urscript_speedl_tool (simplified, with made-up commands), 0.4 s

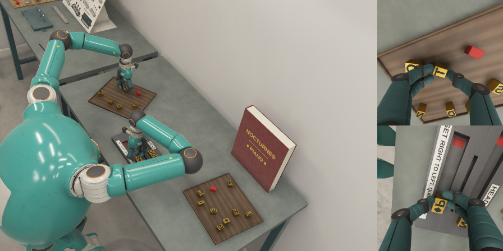R -68 1296 1056, 1 100 0, 58 -1 82, 16, tips 0 -18 145, 12 12 145, -12 18 147. L -174 1306 1513, -1 100 0, 68 1 -74, 24, tips 0 21 146, 12 -20 147, -12 -20 147. Base. Camera 1336, 9 71 70, 99 -12 0

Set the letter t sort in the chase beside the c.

right: speedl(in_tool([0.000, 0.000, 0.000, 0.00, 0.00, 0.00]), a=5)
right: rq_move(199)
right: set_thumb([0.000, -0.014, 0.001])
right: set_index([0.000, 0.020, 0.002])
right: set_middle([0.000, 0.020, 0.001])
left: speedl(in_tool([0.000, 0.000, 0.000, 0.00, 0.00, 0.00]), a=5)
left: rq_move(248)
left: set_thumb([0.000, -0.019, -0.007])
left: set_index([0.000, 0.012, -0.005])
left: set_middle([0.000, 0.012, -0.005])
set_base([0.000, 0.000, 0.000])
